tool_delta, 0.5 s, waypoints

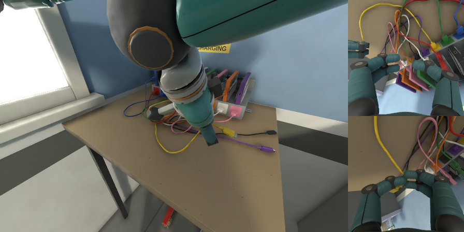R 77 178 243, 40 79 46, -21 -41 89, 0, tips 0 -7 129, 12 4 130, -12 4 130. L 8 91 389, 30 95 -3, -20 9 98, 22, tips 0 20 129, 12 -19 131, -12 -19 131. Base. Head 29 32. Camera 253, 0 53 85, 100 0 0

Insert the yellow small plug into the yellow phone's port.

R526549485453469458500t500508494i500493496m500493496 L499499500500500500501t500500500i500500500m500500500 B500500500
